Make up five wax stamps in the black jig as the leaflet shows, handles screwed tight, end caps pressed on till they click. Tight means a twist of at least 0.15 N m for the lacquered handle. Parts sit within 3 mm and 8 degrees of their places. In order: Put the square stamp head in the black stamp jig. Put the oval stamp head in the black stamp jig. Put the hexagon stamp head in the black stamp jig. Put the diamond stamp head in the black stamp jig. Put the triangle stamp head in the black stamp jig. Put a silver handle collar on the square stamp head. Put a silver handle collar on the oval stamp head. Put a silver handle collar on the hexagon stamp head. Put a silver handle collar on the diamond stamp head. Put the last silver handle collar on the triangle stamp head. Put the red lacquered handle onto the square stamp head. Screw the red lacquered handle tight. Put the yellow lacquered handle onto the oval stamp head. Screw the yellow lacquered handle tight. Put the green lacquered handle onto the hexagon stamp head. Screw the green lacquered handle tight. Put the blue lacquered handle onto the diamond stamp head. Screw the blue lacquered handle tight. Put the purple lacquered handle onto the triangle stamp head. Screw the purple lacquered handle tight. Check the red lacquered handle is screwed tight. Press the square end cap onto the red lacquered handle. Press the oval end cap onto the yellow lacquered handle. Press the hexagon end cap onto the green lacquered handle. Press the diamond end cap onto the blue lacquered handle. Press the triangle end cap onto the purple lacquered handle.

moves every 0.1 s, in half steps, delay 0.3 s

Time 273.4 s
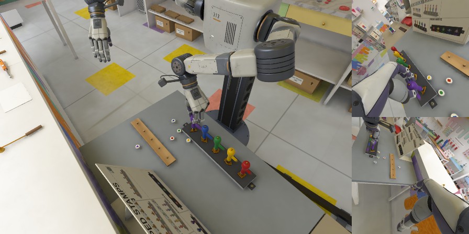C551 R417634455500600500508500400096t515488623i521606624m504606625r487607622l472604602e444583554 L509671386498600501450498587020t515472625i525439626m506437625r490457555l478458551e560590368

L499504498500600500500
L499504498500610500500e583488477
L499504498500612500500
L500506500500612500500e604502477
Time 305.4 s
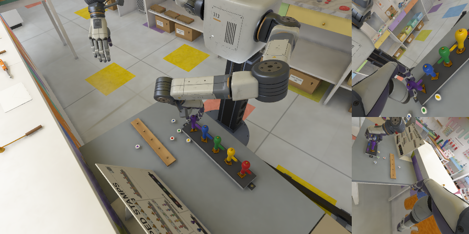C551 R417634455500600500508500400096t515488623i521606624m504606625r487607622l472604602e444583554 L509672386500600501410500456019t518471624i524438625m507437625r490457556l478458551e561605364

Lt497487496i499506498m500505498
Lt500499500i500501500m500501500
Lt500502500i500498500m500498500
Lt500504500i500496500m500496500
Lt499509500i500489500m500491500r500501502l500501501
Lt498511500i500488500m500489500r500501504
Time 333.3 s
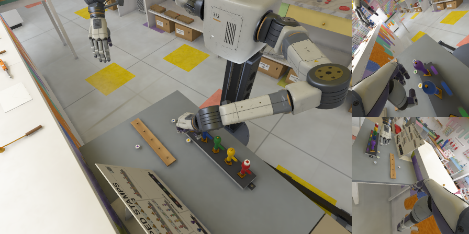C551 R417634455500600500508500400096t515488623i521606624m504606625r487607622l472604602e444583554 L504679372500600500565500424017t517475606i517431608m506456574r490460566l478461560e595606357

L500512500
hold
hold
hold
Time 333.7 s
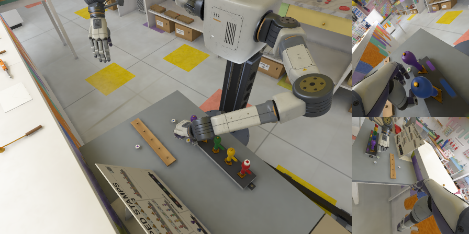C551 R417634455500600500508500400096t515488623i521606624m504606625r487607622l472604602e444583554 L503691374500600500562500422017t517475606i517431608m506456574r490460566l478461560e590613356

L501506497e496500499
L502514499e494502500
L500522500e494506500
L500526500
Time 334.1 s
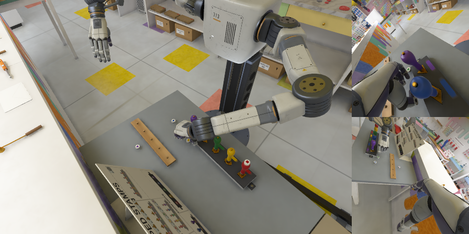C551 R417634455500600500508500400096t515488623i521606624m504606625r487607622l472604602e444583554 L503692374500600500562500422017t517475606i517431608m506456574r490460566l478461560e590613356

L500522500
L500514500
hold
hold
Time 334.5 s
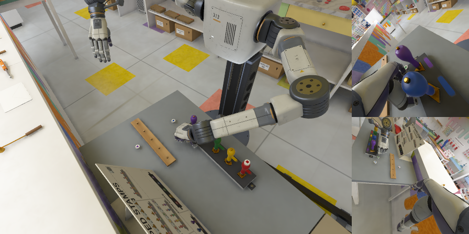C551 R417634455500600500508500400096t515488623i521606624m504606625r487607622l472604602e444584554 L503696374500600500563500422017t517475606i517431608m506456574r490460566l478461560e589615357

hold
Lt500495500i500505500
hold
Li501505500
Li501505500
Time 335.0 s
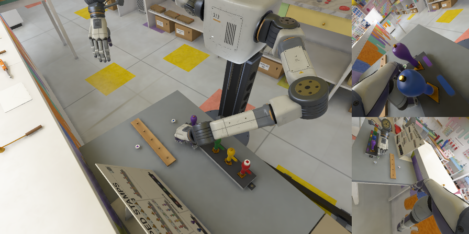C551 R417634455500600500508500400096t515488623i521606624m504606625r487607622l472604602e444584554 L503698374500600500562500422017t517475606i517431608m506456574r490460566l478461560e589616357

Li501505500
Lt500503500i500505500
Li500503500
Lt501498499i500501499m500500499l501500499
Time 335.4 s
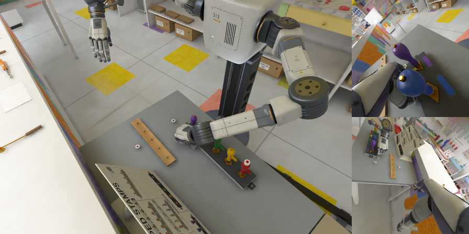C551 R417634455500600500508500400096t515488623i521606624m504606625r487607622l472604602e444584554 L503698374500600500562500422009t517470606i518437608m506456574r490460566l478461560e589616357

Lt501495499i501503498m500500497r500500497l501500497
Lt501494498i501504498
L500498500i501505498m500500497r500500497
L500492500t500496499m500500497r500500497l501500498
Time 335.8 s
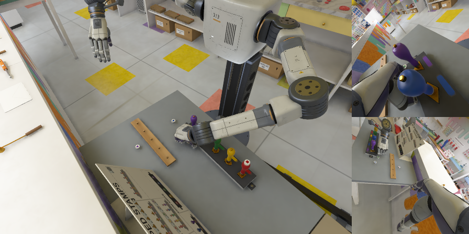C551 R417634455500600500508500400096t515488623i521606624m504606625r487607622l472604602e444584554 L503698374500600500563500422008t517471606i518440608m506456574r490460566l479461559e589616357

L500478500m500500497l501500498
L500464500m500500497r500500497l501500498
L502442499m500500497r500500497l500500498
L504416499500498500500e517452500
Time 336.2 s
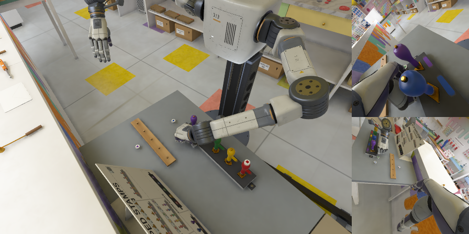C551 R417634455500600500508500400096t515488623i521606624m504606625r487607622l472604602e444584554 L503696374500600500563500422006t518469606i518440608m506456570r490460562l479461556e589616357

L512398491500492500500m500500497r500499497l500500498
L526392482500482500500
L537404474502472499500
L544424467502468499500m500499498r499499499l500499499e575466509
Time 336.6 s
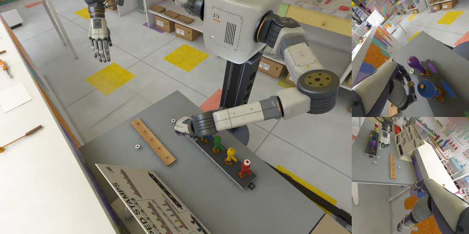C551 R417634455500600500508500400096t515488623i521606624m504606625r487607622l472604602e444584554 L503682374500600500563500423006t518469607i518440608m506456566r491460559l479461554e592610356

L547454464502466499500e570474511
L547480464500464500500
L545496465500464500500r500499499l500499499
L545500467500466500500
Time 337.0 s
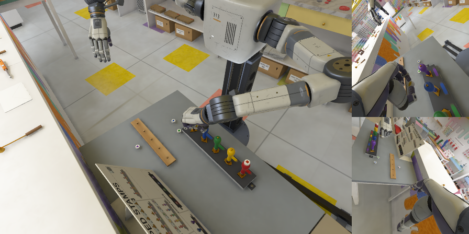C551 R417634455500600500508500400096t515488623i521606624m504606625r487607622l472604602e444584554 L511664368499600500577501437006t518469607i518440608m506456564r490459557l479460552e605601358

L547502466499466498500
L547500464499464498500
L545500465500464500500e554504519
L545500465500466500500e554508521
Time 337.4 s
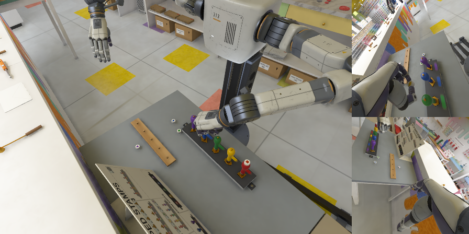C551 R417634455500600500508500400096t515488623i521606624m504606625r487607622l472604602e444583554 L521663361499600500591501459006t518469607i518440608m506455563r490458556l478459551e619600361

L547500466500466500500e552520522
L547500466500466500500e551526522
L545502467500466500500e546526522
L540506469499468498500e537520519
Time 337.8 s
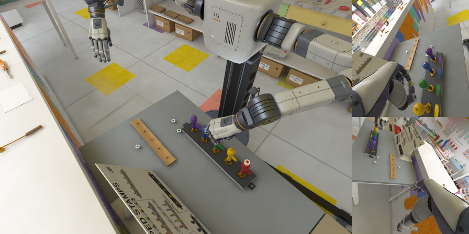C551 R417634455500600500508500400096t515488623i521606624m504606625r487607622l472604602e444583554 L531663354500600500599500483006t518469607i518440608m506455563r490458556l478459551e631601365

L530514477499476498500e526514514
L516522486
L507522495500496500500
hold
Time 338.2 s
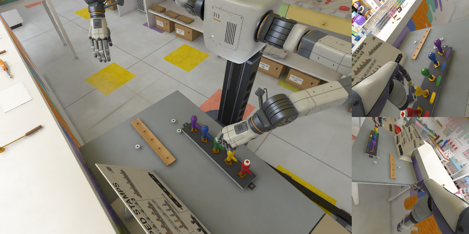C551 R417634455500600500508500400096t515488623i521606624m504606625r487607622l472604602e444583554 L540664347500600500600500507006t518469607i518440608m506455563r490458556l478459551e641606369

hold
hold
L498502501497512503500
L497506499496522506500
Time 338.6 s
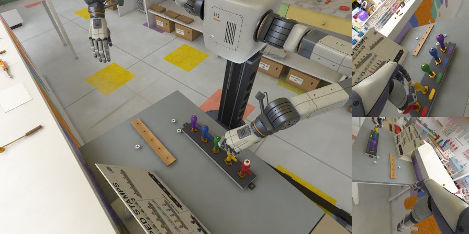C551 R417634455500600500508500400096t515488623i521606624m504606625r487607622l472604602e444583554 L541667346500600500599500510006t518469607i518440608m506455563r490458556l478459551e643608370

L497510499497518503500
L498508501
L500508500
L500510500
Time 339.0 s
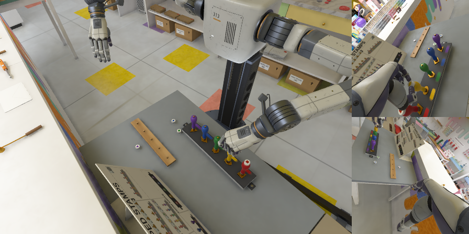C551 R417634455500600500508500400096t515488623i521606624m504606625r487607622l472604602e444583554 L541668346498600499600502502006t518469607i518440608m506455563r490458556l478459551e643608370

L500512500
L500512500
L502510499
hold
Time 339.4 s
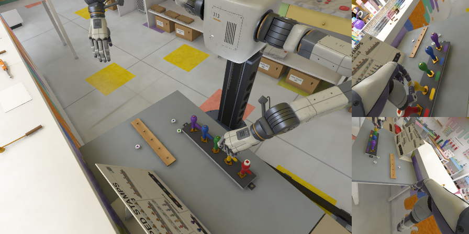C551 R417634455500600500508500400096t515488623i521606624m504606625r487607622l472604602e444583554 L541670346498600498600502499006t518469607i518440608m506455563r490458556l478459551e642608370

L502500499
L500492500
Lt499497498r500499500l500499500
L500494500
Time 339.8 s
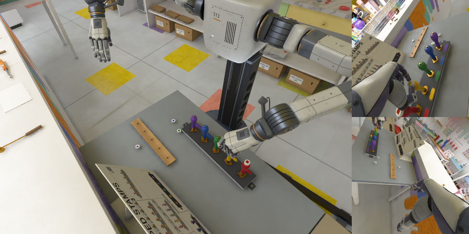C551 R417634455500600500508500400096t515488623i521606624m504606625r487607622l472604602e444583554 L541670346497600498600503499006t518469607i518440608m506455563r490458556l478459551e642609370

hold
hold
hold
L500502500
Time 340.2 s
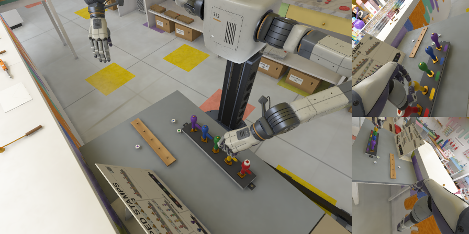C551 R417634455500600500508500400096t515488623i521606624m504606625r487607622l472604602e444583554 L541669346498600498600502499006t517468607i518440608m506455563r490457556l478458551e642608370

L500506500
L500506500
L500504500
L500504500
hold
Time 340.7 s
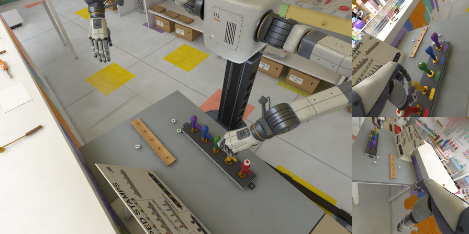C551 R417634455500600500508500400096t515488623i521606624m504606625r487607622l472604602e444583554 L541670346498600498600502499006t517468607i518440608m506455563r490457556l478458551e642609370

hold
Lt500498498i501504498
Lt500499500i500501500
Lt500501500i500499500
Lt500504501i500497500
Lt499506500i499495500
Lt499508500i498492500m500501505r500501502l501502502
Lt500504500i499494500m500502507r500502506l500501503
Lt500501500m500502508r500501504l500501504
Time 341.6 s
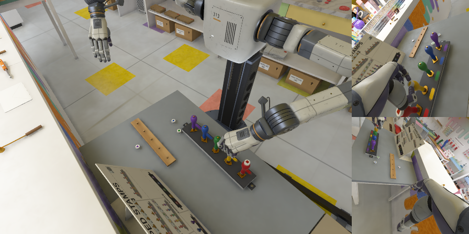C551 R417634455500600500508500400096t515488623i521606624m504606625r487607622l472604602e444583554 L541670346498600498600502499008t517470607i518438608m506455563r490457556l478458551e642609370

L500496500m500500506r500501503l500501503
L499482503500502500500m500499504r500500502l501503504
L494470506500506500500l501502503
L479472518500518500500r500500502l501501503
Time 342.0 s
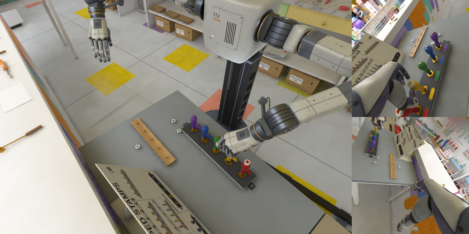C551 R417634455500600500508500400096t515488623i521606624m504606625r487607622l472604602e444583554 L541670346498600498600502499017t517476607i517431608m506457570r490459561l478459554e642609370

L464482530500534500500m500500501r500500502
L451492541499546498500r500500502e443476472
L445498548499552498500r500500502l500499501e432472469
L442500551499554498500
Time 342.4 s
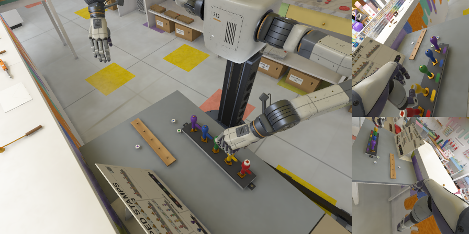C551 R417634455500600500508500400096t515488623i521606624m504606625r487607622l472604602e444583554 L539666347497600498600503494017t517476607i517430608m506456574r490459563l479462558e641608369

L442500551501554497500
L442500553502556499500r500501501
L442500551500556500500
L444502550500554500500e409492484
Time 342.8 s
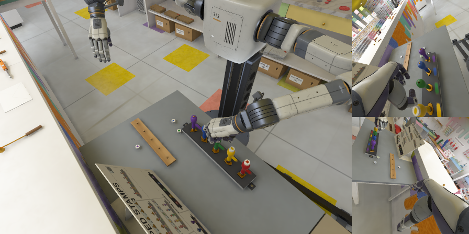C551 R417634455500600500508500400096t515488623i521606624m504606625r487607622l472604602e444583554 L528665357498600499591501459017t517476607i517430608m506457574r490459565l479461559e628603363

L442500551499554498500
L442498553499556498500
L442502551500556500500
L442518551500556500500e393510504
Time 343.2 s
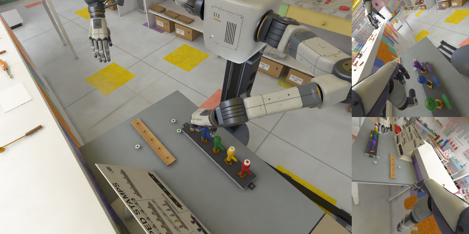C551 R417634455500600500508500400096t515488623i521606624m504606625r487607622l472604602e444583554 L516665367499600499568501426017t517476607i517430608m506457574r490460566l479461560e609602358

L444538550499554498500e390514512
L446562549501552497500
L452580543502546499500
L464590530500532500500e425552521
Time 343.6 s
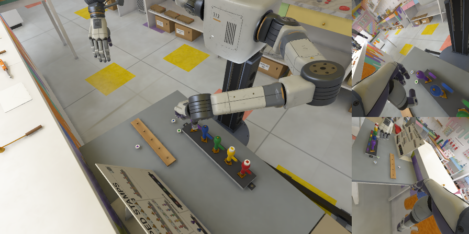C551 R417634455500600500508500400096t515488623i521606624m504606625r487607622l472604602e444583554 L504666378499600499533500406017t517476607i517430608m506457574r490460566l479461560e588602357

L481586518498518501500e450542516
L494566506498508501500
L501544502
L499520498
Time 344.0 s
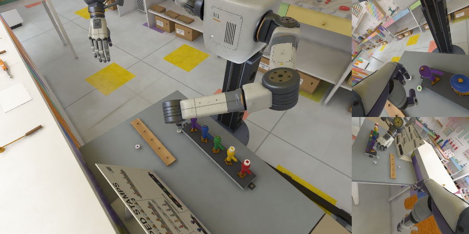C551 R417634455500600500508500400096t515488623i521606624m504606625r487607622l472604602e444583554 L494681387500600500501500400017t517476607i517430608m506457574r490460566l479461560e567611361

L500508500
hold
hold
L501506497
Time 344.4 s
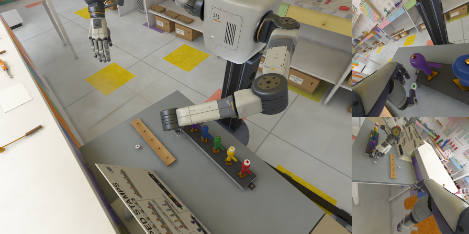C551 R417634455500600500508500400096t515488623i521606624m504606625r487607622l472604602e444584554 L493692388500600500497500400017t517476607i517430608m506457574r490460566l479461560e564617363

L501514497
L500522500
L500524500
L500522500
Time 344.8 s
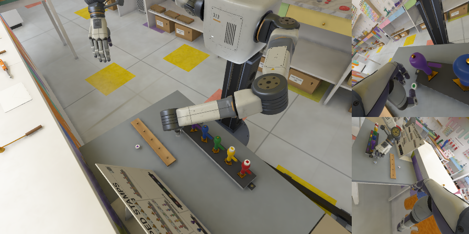C551 R417634455500600500508500400096t515488623i521606624m504606625r487607622l472604602e444584554 L493692388500600500497500400017t517476607i517430608m506457574r490460566l479461560e564617363

L500514500
L500506500
L500502500
hold
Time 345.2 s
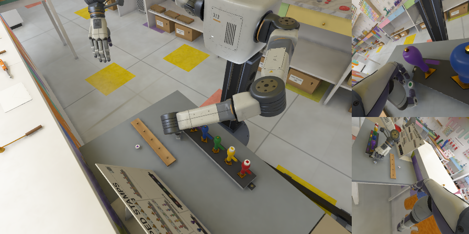C551 R417634455500600500508500400096t515488623i521606624m504606625r487607622l472604602e444584554 L493697387500600500498500400017t517476607i517430608m506457574r490460566l479461560e563620363

hold
Lt501495500i500505500
hold
Li500505500
Li501505500
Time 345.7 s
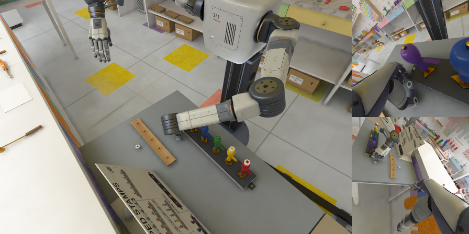C551 R417634455500600500508500400096t515488623i521606624m504606625r487607622l472604602e444584554 L493698387500600500497500400017t517475607i517431608m506457574r490460566l479461560e563620363

Lt500499500i501505500
Lt500498500i501505500
Lt500497500i501505500
Lt500500499i500502499
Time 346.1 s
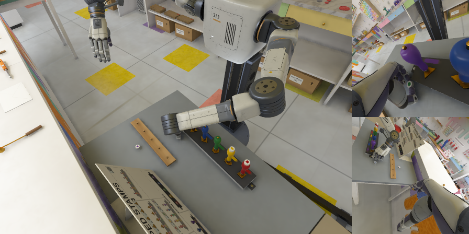C551 R417634455500600500508500400096t515488623i521606624m504606625r487607622l472604602e444584554 L493698387500600500497500400009t518470607i518437608m506457574r490460566l479461560e563620363

Lt500497497i500503497m500500497r500500498l500500498
Li500504497r500500497
Lt501495498i501505498m500500497l501500497
L500494500m500500497r500500497
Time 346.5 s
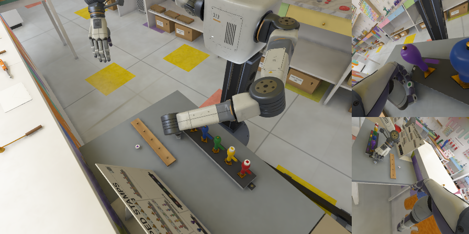C551 R417634455500600500508500400096t515488623i521606624m504606625r487607622l472604602e444584554 L493698387500600500497500400008t517471607i518440608m506457574r490460566l479461560e563620363

L500484500t500497499m500500497r500500497l501499497e502484499
L500470500m500500497
L500456500m500500497r500500497l500500498
L503430497m500500497r500500497l500500498
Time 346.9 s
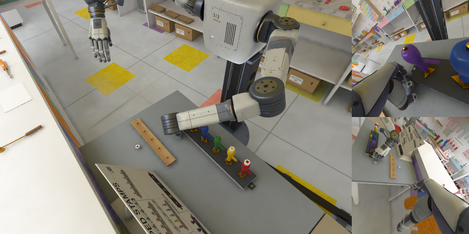C551 R417634455500600500508500400096t515488623i521606624m504606625r487607622l472604602e444584554 L493697387500600500497500400006t518468606i518440608m506456570r491460562l479461556e563620363

L506404494500502500500e521448493
L519396487m500500497r499499498l500499498e524442491
L530398478502504499500e537444491
L540414471502506499500
